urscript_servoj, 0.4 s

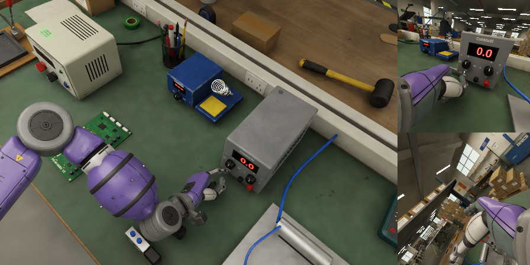R joints 141 28 -65 132 -147 87 -16, 473 70 421, 49 87 -2, 87 -49 5, 96, tips 15 -12 123, 21 106 124, 4 106 125, -13 107 122. L joints -29 116 40 109 29 -72 166, 601 433 16, 68 2 -73, -7 -99 -9, 0, tips 33 -78 94, 28 -108 122, 5 -40 64, -10 -38 59. Torso joints 285. Camera 496 130 770, 6 55 -83, 100 -4 4
servoj([2.4608, 0.4921, -1.1304, 2.3022, -2.5705, 1.5158, -0.2829]) # right
rq_move(0) # right
set_thumb([0.015, -0.012, 0.123]) # right
set_index([0.021, 0.106, 0.124]) # right
set_middle([0.004, 0.106, 0.125]) # right
set_ring([-0.013, 0.107, 0.122]) # right
servoj([-0.5111, 2.0191, 0.6921, 1.9067, 0.5050, -1.2590, 2.9040]) # left
rq_move(255) # left
set_thumb([0.033, -0.078, 0.094]) # left
set_index([0.028, -0.108, 0.122]) # left
set_middle([0.005, -0.040, 0.064]) # left
set_ring([-0.010, -0.038, 0.059]) # left
set_torso([0.285])

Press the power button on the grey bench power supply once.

servoj([2.4611, 0.4925, -1.1298, 2.3031, -2.5699, 1.5164, -0.2827]) # right
servoj([-0.5010, 2.0103, 0.6908, 1.9821, 0.4973, -1.3189, 2.9284]) # left
set_thumb([0.033, -0.078, 0.095]) # left
set_index([0.029, -0.110, 0.122]) # left
set_ring([-0.009, -0.038, 0.059]) # left
